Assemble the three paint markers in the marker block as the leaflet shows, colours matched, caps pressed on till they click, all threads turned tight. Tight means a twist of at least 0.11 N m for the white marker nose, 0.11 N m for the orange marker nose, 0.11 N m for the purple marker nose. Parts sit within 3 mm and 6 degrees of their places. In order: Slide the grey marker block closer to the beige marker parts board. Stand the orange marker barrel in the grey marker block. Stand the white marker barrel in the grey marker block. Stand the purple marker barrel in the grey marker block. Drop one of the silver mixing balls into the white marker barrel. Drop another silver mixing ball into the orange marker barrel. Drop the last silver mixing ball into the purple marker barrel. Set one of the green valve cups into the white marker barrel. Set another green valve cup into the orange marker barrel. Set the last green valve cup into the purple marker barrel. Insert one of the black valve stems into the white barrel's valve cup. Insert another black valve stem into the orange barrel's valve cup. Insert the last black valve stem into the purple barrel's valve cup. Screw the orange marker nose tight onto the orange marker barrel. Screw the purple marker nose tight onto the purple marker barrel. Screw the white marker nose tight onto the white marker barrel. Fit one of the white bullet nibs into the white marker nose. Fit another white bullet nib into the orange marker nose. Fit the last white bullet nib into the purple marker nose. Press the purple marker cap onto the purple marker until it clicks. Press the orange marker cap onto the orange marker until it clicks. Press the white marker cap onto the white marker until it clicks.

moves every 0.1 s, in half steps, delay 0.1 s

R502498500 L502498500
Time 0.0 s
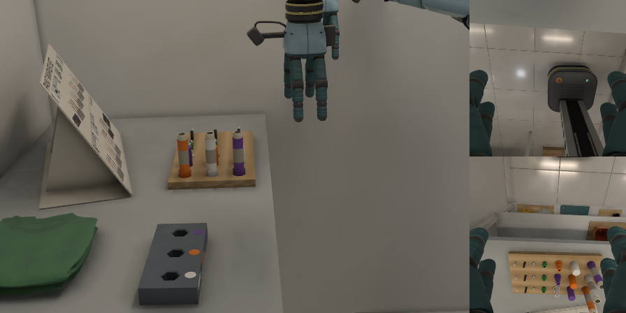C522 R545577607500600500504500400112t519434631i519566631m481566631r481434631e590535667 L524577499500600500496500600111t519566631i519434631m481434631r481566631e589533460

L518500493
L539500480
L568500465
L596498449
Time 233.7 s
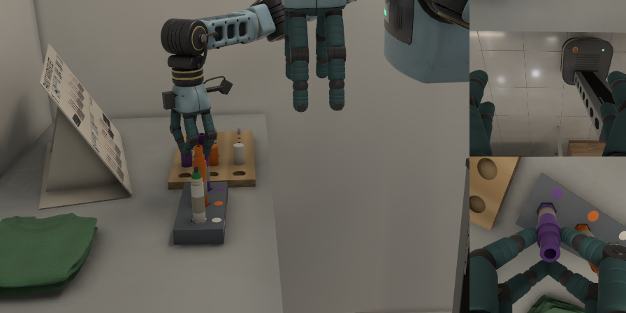C522 R473610538501600500546499411018t518484631i519518631m481505626r481495627e521557598 L519547420500600500501500600111t519566631i519434631m481434631r481566631e576526382

hold
Ri500462477r500522485
R502500502500502500500
R501500506500520500500
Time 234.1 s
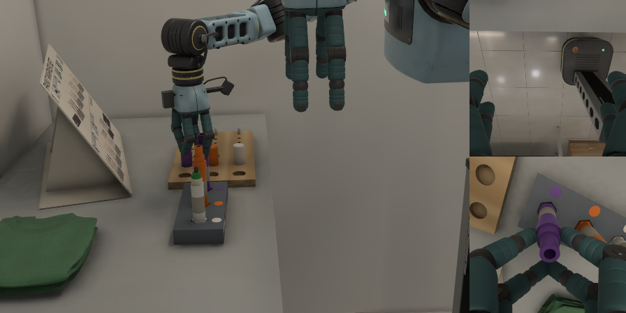C522 R473610539500600500541500409018t518484631i519518631m481505626r481495627e522557598 L519547420500600500501500600111t519566631i519434631m481434631r481566631e576526382

R499500512500550500500
R497498514500560500500
R499500512500546500500
hold
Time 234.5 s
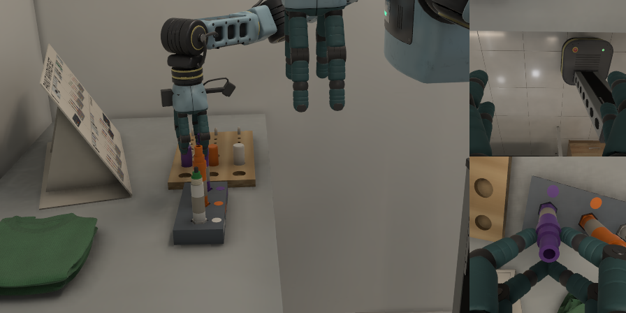C522 R473610540500600500520500402019t518484631i519518631m481505626r481495627e522558598 L519547420500600500501500600111t519566631i519434631m481434631r481566631e576526382

hold
R502498502t501520491i499467481m500481489r500518488
Rt500514495i499475488m500489495r500511495
Rt500504499i499484492m500492496r500507496
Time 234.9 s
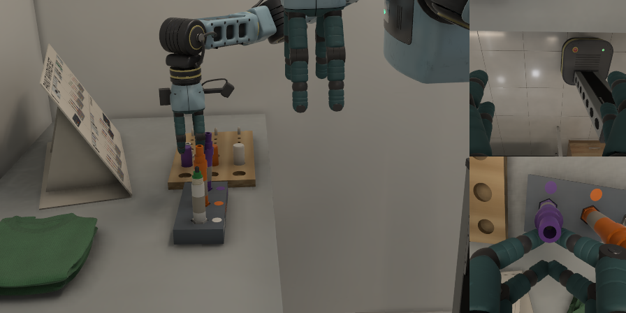C522 R472610540500600500513500401000t518495627i519506627m481506627r481495627e522558598 L519548420501600500501500600111t519566631i519434631m481434631r481566631e576526382

Rt500508497i500487494m500486493r500513493
Rt500493504i500508505m500507504r500493504
R508500503t501497504i500504504m500503504r500497504
Rt501496503i500505503m500505503r500495503
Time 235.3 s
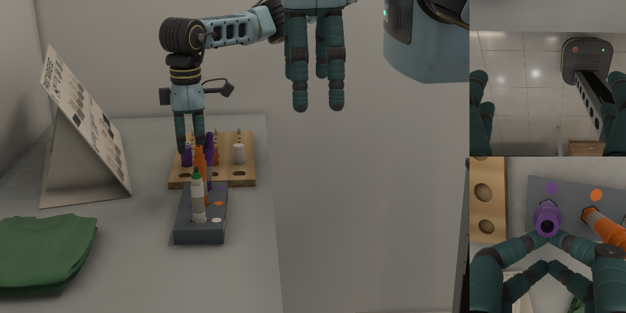C522 R472610540500600500513500401000t518492629i519508629m481508629r481493629e522558598 L519547420500600500501500600111t519566631i519434631m481434631r481566631e576526382

Rt501484501i500517502m500514501r500485501
Rt500482500i500520502m500513501
Rt500487499i500520501r500489500
Rt500498500i500510500
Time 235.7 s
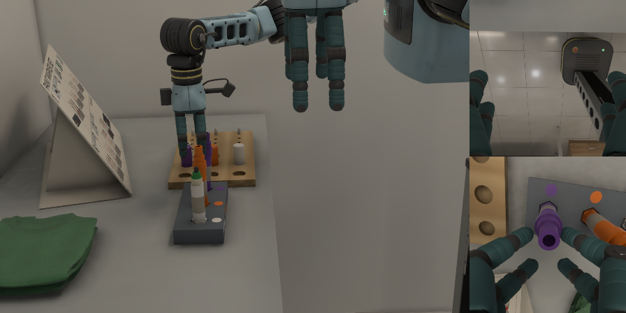C522 R473610540500600500513500401031t519476631i519523631m481520631r481480631e523558599 L519547420500600500501500600111t519566631i519434631m481434631r481566631e576526382

Ri500499500m500502500
Ri500495500
Ri500494500
Rt500501500
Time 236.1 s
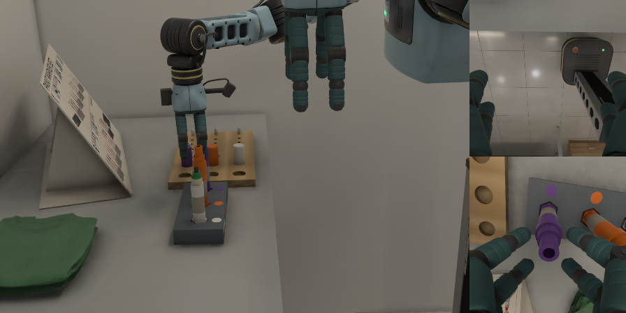C522 R472610540500600500514500401033t519476631i519525631m481523631r481477631e523558599 L519547420500600500501500600111t519566631i519434631m481434631r481566631e576526382

R502488502
R502472502
R502450502500498500500
R502428502500494500500
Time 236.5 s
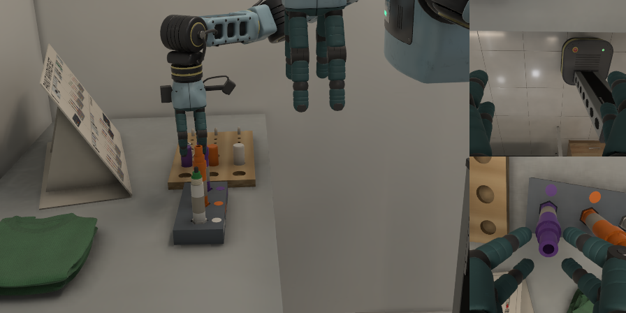C522 R473608540500600500514500401030t519477631i519523631m481523631r481477631e522558599 L519547420500600500501500600111t519566631i519434631m481434631r481566631e576526382

R501422506500480500500
R499426512500462500500
R499444528500436500500
R495462547500410500500
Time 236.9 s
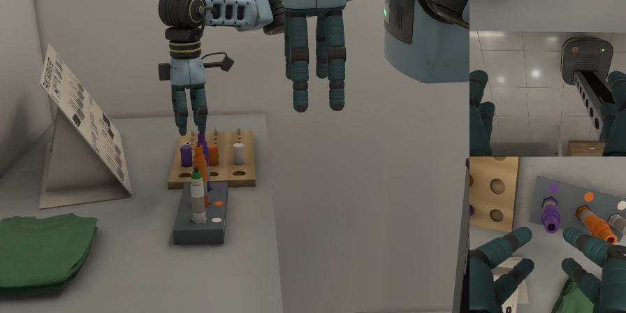C522 R472597541500600500526500403029t519477631i519523631m481523631r481477631e521554600 L519547420500600500501500600111t519566631i519434631m481434631r481566631e576526382

R496482561500388500500
R497498569500374498500
R501510572500366500500
R505516570500362500500
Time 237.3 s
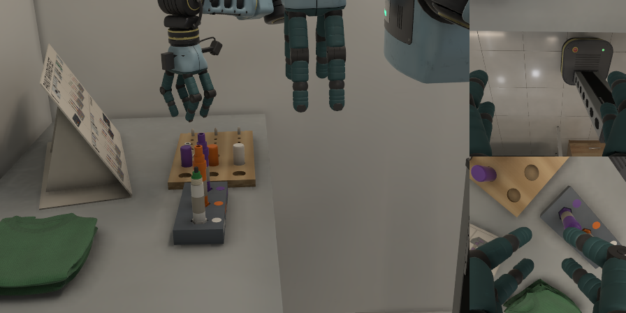C522 R471594550500600500576500435029t519477631i519523631m481523631r481477631e522549605 L519547420500600500501500600111t519566631i519434631m481434631r481566631e576526382

R507520570500360500500
R509524569500358500500
R509528573500358500500
R507530576500358502500
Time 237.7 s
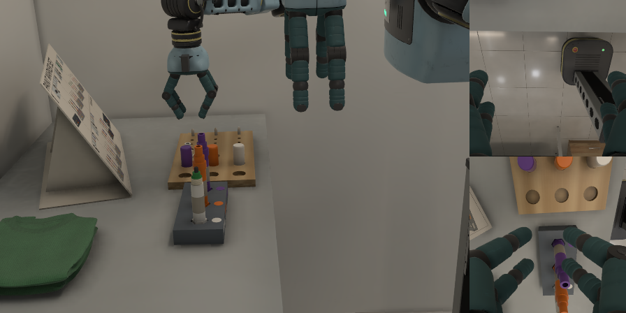C522 R472597561501600500600499505029t519477631i519523631m481523631r481477631e527547613 L519547420500600500501500600111t519566631i519434631m481434631r481566631e576526382

R508532578500360502500
R504532580500360502500
R502534582500360500500
R499538587500358500500
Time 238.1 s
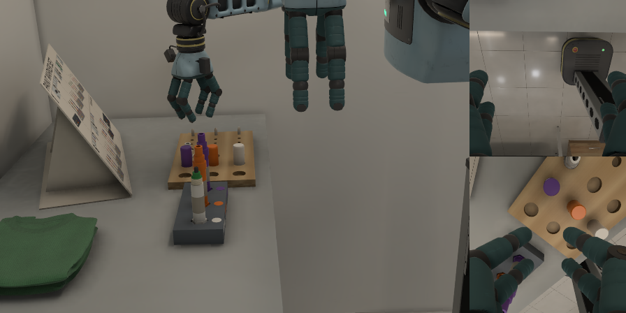C522 R473602573500600500568500573029t519477631i519523631m481523631r481477631e533545619 L519547420500600500501500600111t519566631i519434631m481434631r481566631e576526382

R493544591500358500500
R489548594500358502500
R485554592500366502500
R483558588500376502500
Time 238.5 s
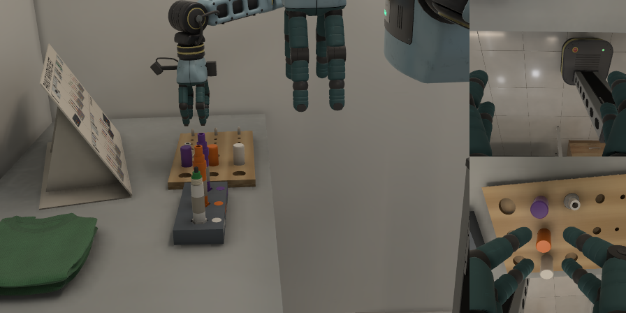C522 R471609587501600500498500600029t519477631i519523631m481523631r481477631e537544623 L519547420500600500501500600111t519566631i519434631m481434631r481566631e576526382

R483556574500398502500
R489550551500424502500
R493536531500452502500
hold
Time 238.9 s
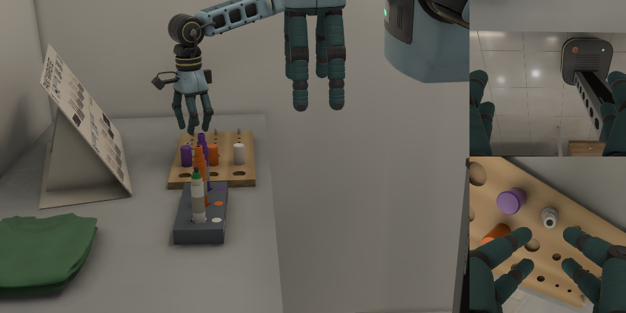C522 R469618598501600500447501585029t519477631i519523631m481523631r481477631e539545624 L519547420500600500501500600111t519566631i519434631m481434631r481566631e576526382

hold
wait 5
R502500498
hold
hold
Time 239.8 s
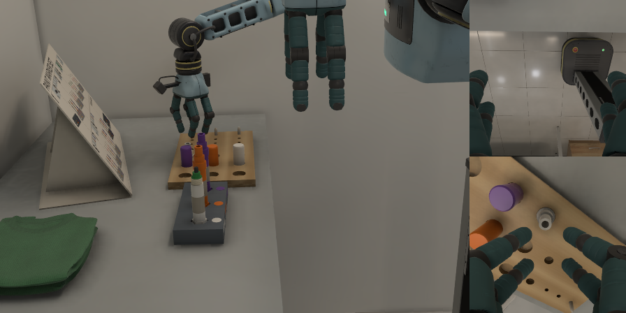C522 R468620599500600500441500581029t519477631i519523631m481523631r481477631e539546623 L519547420500600500501500600111t519566631i519434631m481434631r481566631e576526382

hold
R502502500
R504520500
R504540498
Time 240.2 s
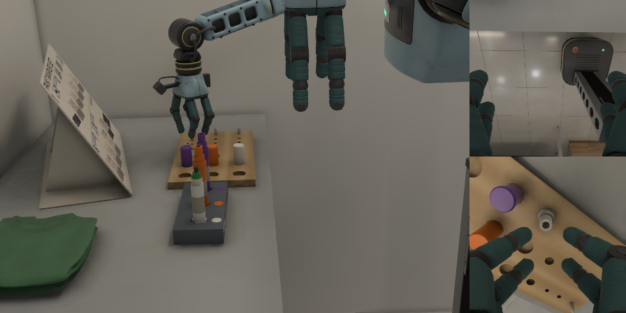C522 R468620599500600500441500581029t519477631i519523631m481523631r481477631e539546623 L519547420500600500501500600111t519566631i519434631m481434631r481566631e576526382

R504556498
R504560498
R504548500
R504534500
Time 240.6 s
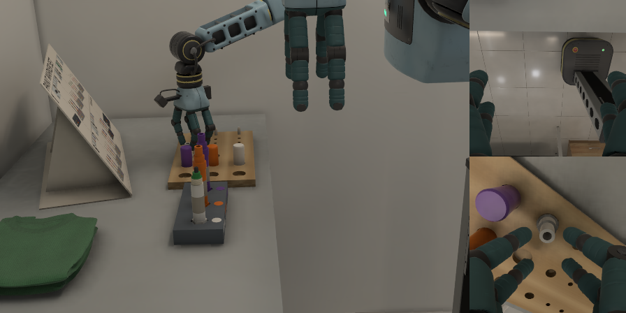C522 R468629598500600500441500581029t519477631i519523631m481523631r481477631e538549621 L519547420500600500501500600111t519566631i519434631m481434631r481566631e576526382

R502518502
hold
hold
hold
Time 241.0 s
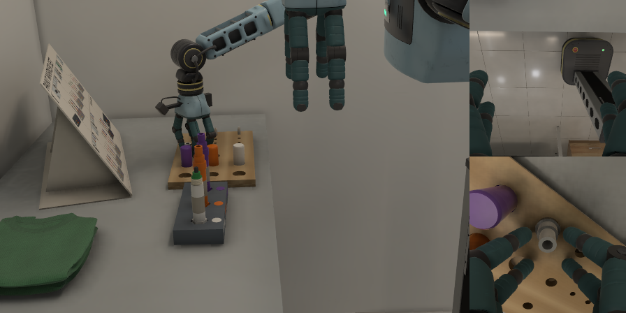C522 R469632599500600500441500581029t519477631i519523631m481523631r481477631e537551620 L519547420500600500501500600111t519566631i519434631m481434631r481566631e576526382

hold
Rt500506500i500495500m500495500r500504500
R502500500
Rt500506500i500495500m500495500r500504500
Rt500506500i500495500m500495500r500504500
Rt500506500i500495500m500495500r500504500
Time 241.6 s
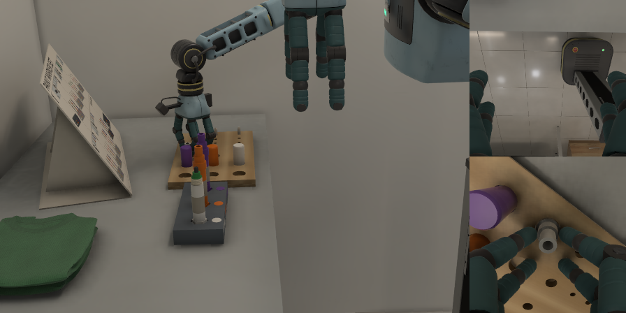C522 R468632599500600500441500581020t519483631i519518631m481518631r481480631e537551620 L519547420500600500501500600111t519566631i519434631m481434631r481566631e576526382

Rt500500499i500499500m500495500r500504501
Rm500495500r500504500
Rm500495500r500505500
Rr500506500
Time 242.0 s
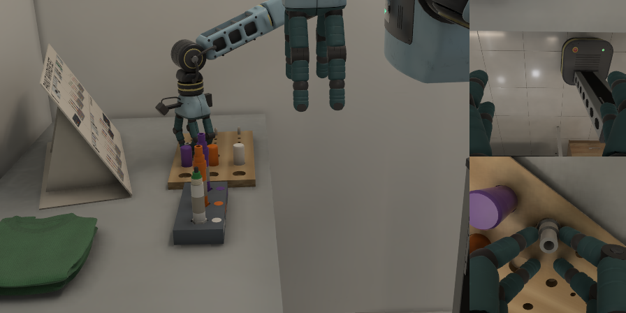C522 R469632599500600500441500581018t519484631i519518632m481513631r481485631e537551620 L519547420500600500501500600111t519566631i519434631m481434631r481566631e576526382

Rt500502500i500496499m500498499r500502499
Rt500505499i500491497m500494497r500505497
Rt500508497i500486495m500490495r500509495
R502490500t500509496i500486494m500490495r500510495
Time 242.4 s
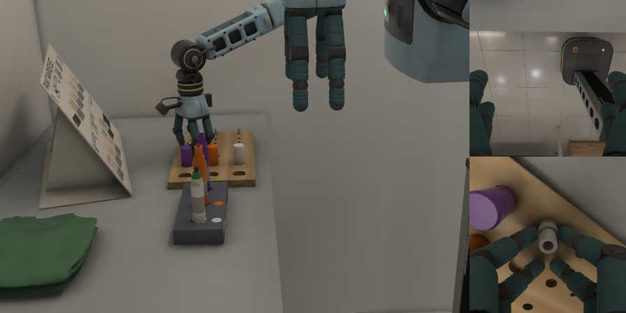C522 R468632599500600500441500581017t519484631i519517631m481509630r481490630e537551620 L519547420500600500501500600111t519566631i519434631m481434631r481566631e576526382

R500474500t500509497i500486495r500508497
R500452498m500493497
R502430498500498500500
R503416488500492500500
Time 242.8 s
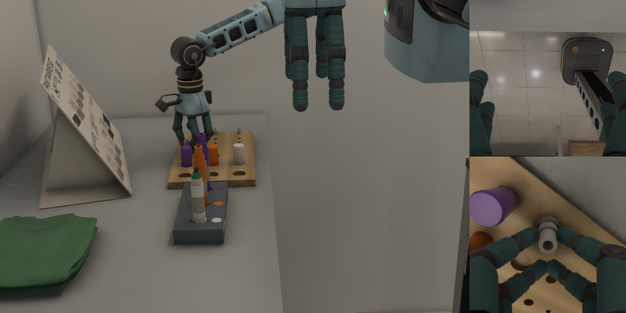C522 R468629598500600500441500581015t519485631i519516631m481505628r481493629e538550621 L519547420500600500501500600111t519566631i519434631m481434631r481566631e576526382

R505410467500484498500
R506410441500474498500
R510412417500464498500e479474494
R510418399500458500500
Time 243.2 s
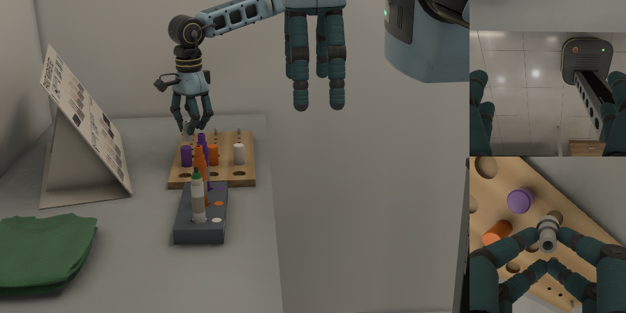C522 R469616594500600500436500577015t519485631i519516631m481505629r481493629e538545623 L519547420500600500501500600111t519566631i519434631m481434631r481566631e576526382

R511426390500454500500
R511438388500452498500
R511444390500450498500
R509452393500448498500
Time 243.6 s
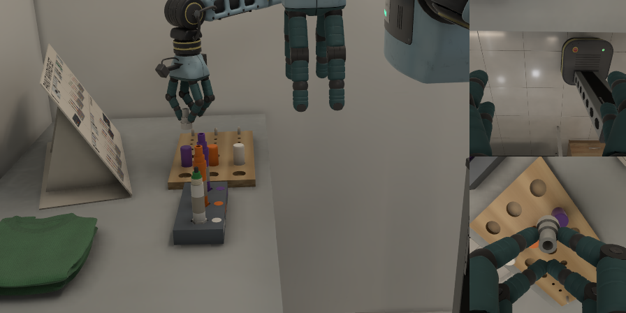C522 R470604578500600500419500559015t519485631i519516631m481505629r481493629e534542621 L519547420500600500501500600111t519566631i519434631m481434631r481566631e576526382

R510456395500450500500
R510460395500450500500
R509464393498450500500
R509466391498450500500
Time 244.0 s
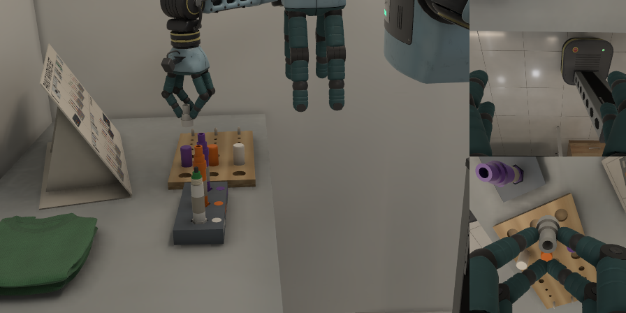C522 R471597561500600501406500535015t519485631i519516631m481505629r481493629e526542614 L519547420500600500501500600111t519566631i519434631m481434631r481566631e576526382

R509470387498450500500
R510474382500450500500
R512478376500450500500
R511484372500450500500
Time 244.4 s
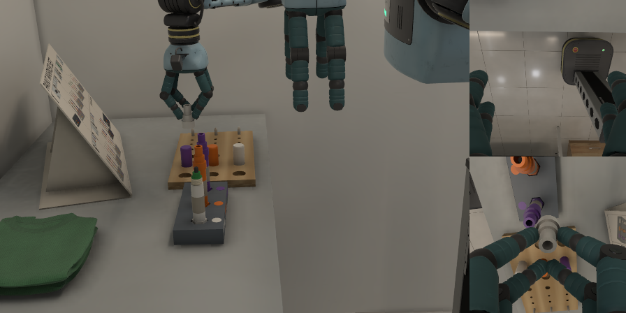C522 R472592543500600500400500508015t519485631i519516631m481505629r481493629e518541604 L519547420500600500501500600111t519566631i519434631m481434631r481566631e576526382

R513492368498454500500
R512506376498460500500
R511520392498466500500
R510530421498474502500
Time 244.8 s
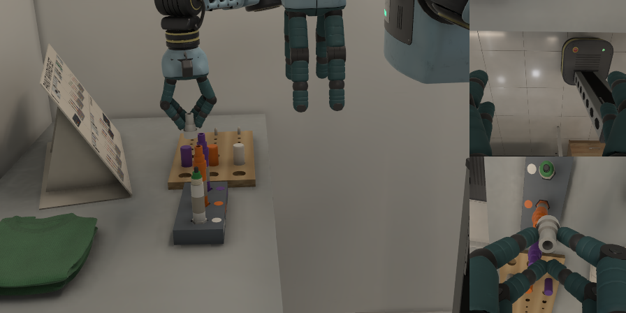C522 R474590523501600501402501482015t519485631i519516631m481505629r481493629e511540589 L519547420500600500501500600111t519566631i519434631m481434631r481566631e576526382

R507536451498482502500
R506532477
hold
hold
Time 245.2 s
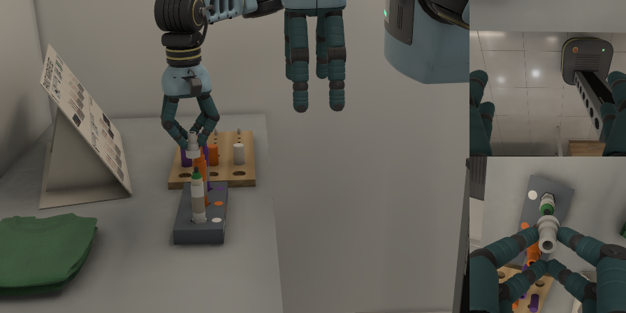C522 R475596512500600501404501471015t519485631i519516631m481505629r481493629e510542580 L519547420500600500501500600111t519566631i519434631m481434631r481566631e576526382

R502502500
hold
hold
R506510497
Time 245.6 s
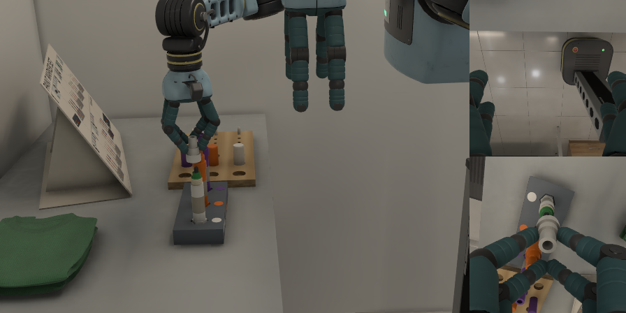C522 R475597511500600500405500470015t519485631i519516631m481505629r481493629e510543580 L519547420500600500501500600111t519566631i519434631m481434631r481566631e576526382

R507522493
R507534493498500498500
R506536495
R504532500
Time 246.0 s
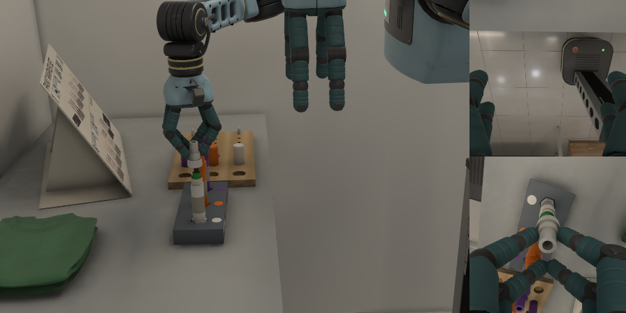C522 R475599510500600500405500470015t519485631i519516631m481505629r481493629e510544579 L519547420500600500501500600111t519566631i519434631m481434631r481566631e576526382

R504526502
R504518502
R502512502
R502508502
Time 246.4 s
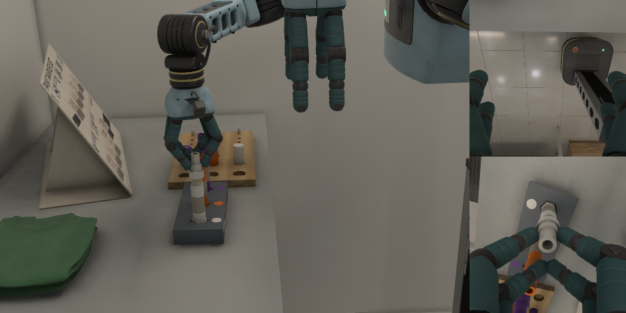C522 R475604510501600499405501470015t519485631i519516631m481505629r481493629e511546578 L519547420500600500501500600111t519566631i519434631m481434631r481566631e576526382

hold
hold
hold
hold
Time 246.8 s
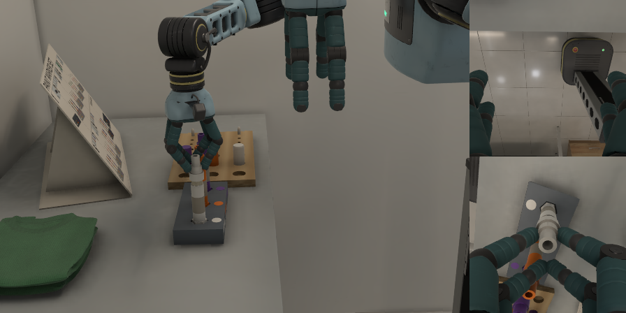C522 R475605510501600499405501470015t519485631i519516631m481505629r481493629e511546578 L519547420500600500501500600111t519566631i519434631m481434631r481566631e576526382

hold
R506500503500528500500
R513500505500558500500
R519500504502596500500
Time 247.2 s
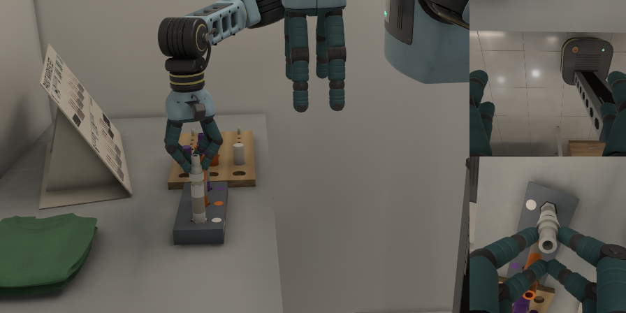C522 R476605510501600499404501472015t519485631i519516631m481505629r481493629e511546578 L519547420500600500501500600111t519566631i519434631m481434631r481566631e576526382

R524500502502624500500
R526500497502642500500
R527500491500650500500
R525502485500652500500e509530489
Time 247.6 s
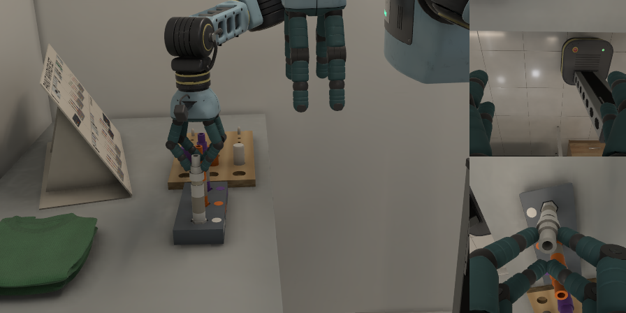C522 R478605510501600499405501530015t519485631i519516631m481505629r481493629e511548580 L519547420500600500501500600111t519566631i519434631m481434631r481566631e576526382

R522500482500652500500
R518502478500654500500
R512500475500654500500
R505502473500654500500
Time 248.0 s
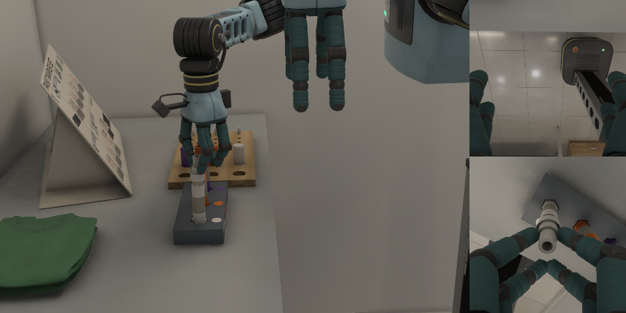C522 R482605507500600499458501591015t519485631i519516631m481505629r481493629e513553578 L519547420500600500501500600111t519566631i519434631m481434631r481566631e576526382

R499500474500652500500
R496500476500652500500e510528459
R490500477500652500500
R484502481500652500500
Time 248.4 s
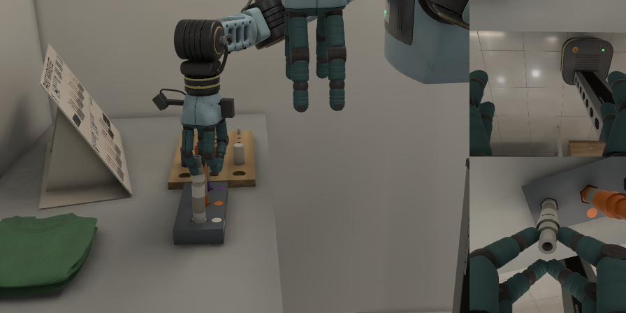C522 R482605503500600500539501592015t519485631i519516631m481505629r481493629e514556573 L519547420500600500501500600111t519566631i519434631m481434631r481566631e576526382

R480502484500654500500
R477502490500654500500
R475500494500652500500
R474500503500652500500
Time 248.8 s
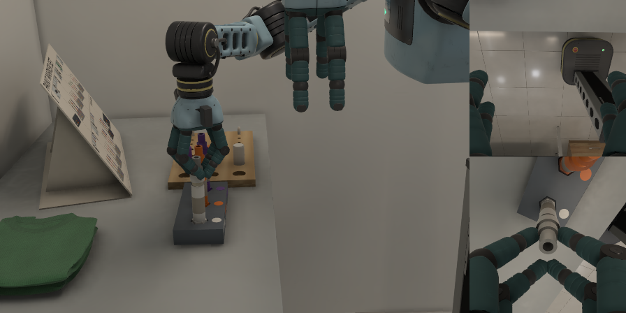C522 R479606500500600500595500533015t519485631i519516631m481505629r481493629e515559567 L519547420500600500501500600111t519566631i519434631m481434631r481566631e576526382

R475500509500652500500
R477502514500652500500e505508487
R482502518500650500500e505508493
R488500519500634500500e500502502
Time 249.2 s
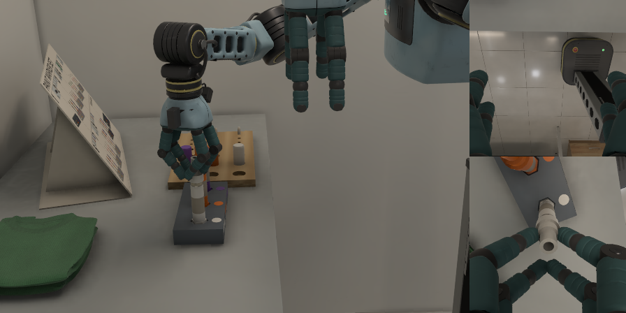C522 R474606501500600500588500452015t519485631i519516631m481505629r481493629e517561564 L519547420500600500501500600111t519566631i519434631m481434631r481566631e576526382

R492500519500612500500e499498508
R497500514500574500500
hold
R500500504500516500500
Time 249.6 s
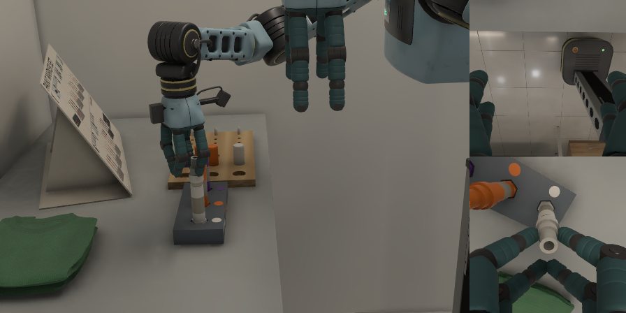C522 R472606503501600500541500409015t519485631i519516631m481505629r481493629e517561565 L519547420500600500501500600111t519566631i519434631m481434631r481566631e576526382

hold
hold
hold
Rt500504499i500493498m500496499r500503499
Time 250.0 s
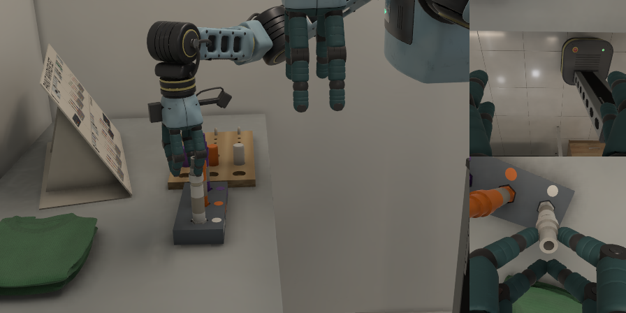C522 R472606503501600500534500406015t519485631i519516631m481505629r481493629e517561565 L519547420500600500501500600111t519566631i519434631m481434631r481566631e576526382

Rt500499500i500499500m500501500r500501500
Rt500498500i500502500m500502500r500498500
Rt500496500i500504500m500504500r500496500
Rt500491500i500510500m500514501r500487501
Rt500490500i500508499m500515501r500486501
Rt500496500i500504499m500513501r500488501
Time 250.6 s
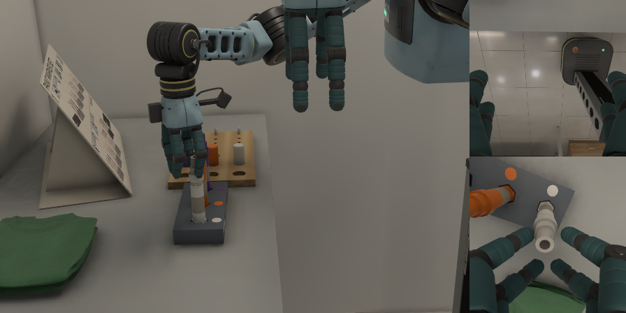C522 R472606503501600500534500406029t519478631i519522632m481514630r481485630e517561565 L519547420500600500501500600111t519566631i519434631m481434631r481566631e576526382

Rr500493501
R504496502500486500500m500504501
R506492497500458500500
R509488491500422500500
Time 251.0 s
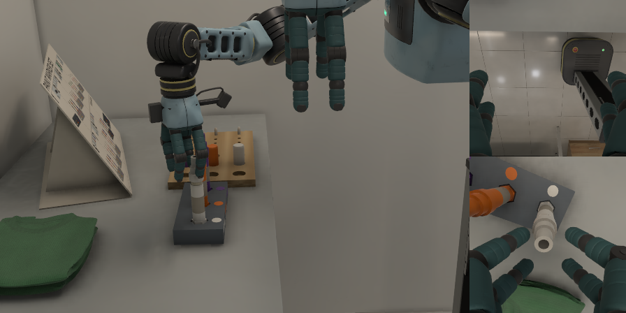C522 R472606503501600500537500407033t519475631i519525631m481523631r481477631e517561565 L519547420500600500501500600111t519566631i519434631m481434631r481566631e576526382

R515488486498388500500
R521492488498366500500r500499500
R523494490498352500500
R528498495498348500500
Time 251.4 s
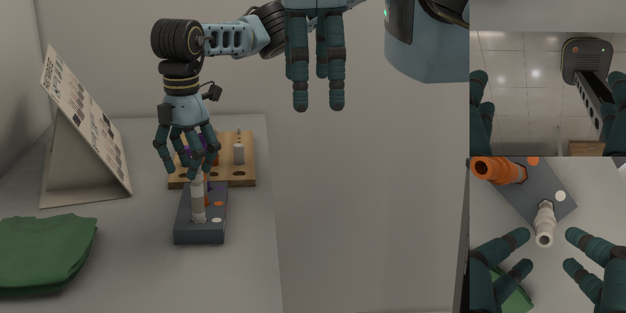C522 R474604501501600500583500444033t519476631i519524631m481524631r481476631e515558565 L519547420500600500501500600111t519566631i519434631m481434631r481566631e576526382

R526498499498346500500
R528498503500346500500
R527498509500346500500e494488523
R525500514500346500500
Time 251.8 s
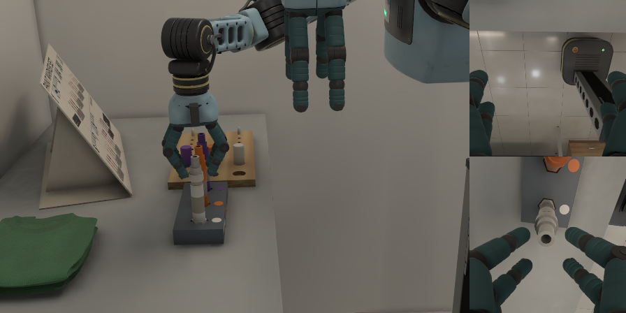C522 R478604501500600500597500524033t519476631i519524631m481524631r481475631e513555568 L519547420500600500501500600111t519566631i519434631m481434631r481566631e576526382

R522500518500346500500
R516498523500346498500
R513498525500346498500
R507498525500346498500
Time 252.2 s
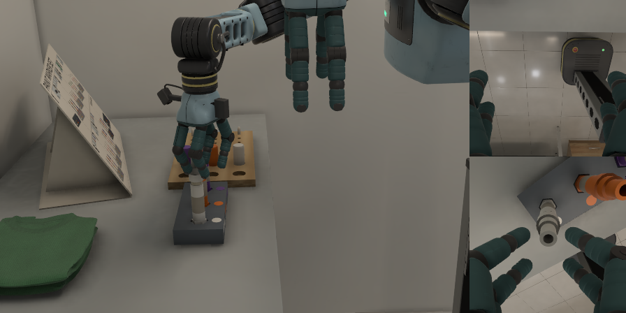C522 R481604503500600500547500588033t519476631i519524631m481524631r481475631e512553573 L519547420500600500501500600111t519566631i519434631m481434631r481566631e576526382

R503498526498346500500
R497500526498346500500
R492500525500346500500
R488498521500346500500
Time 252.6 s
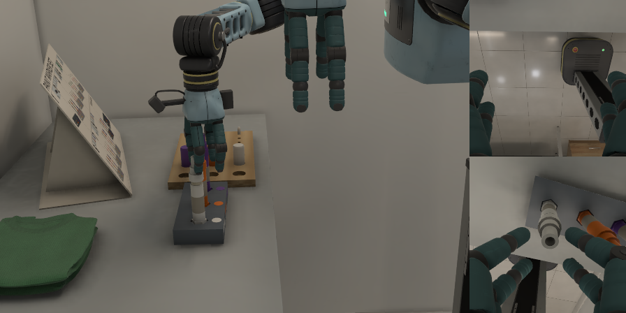C522 R481604507500600500465500594033t519476631i519524631m481524631r481475631e511549577 L519547420500600500501500600111t519566631i519434631m481434631r481566631e576526382

R484498520500346500500e497486508
R481504514500346500500
R479514510500346500500
R480522506500356500500
